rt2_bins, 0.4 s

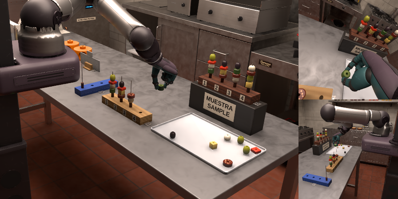R 467 -79 145, 3 20 -98, 99 -16 0, 9, tips 15 30 125, 16 62 126, 7 45 63, -10 42 56, -22 42 51. Base. Camera -319 -1090 657, 54 74 -41, 82 -57 5

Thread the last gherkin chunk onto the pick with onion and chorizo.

0 96 176 140 127 129 163 255 128 128 128 128 128 128 128 128 128 128 128 128 128 128 128 128 128 128
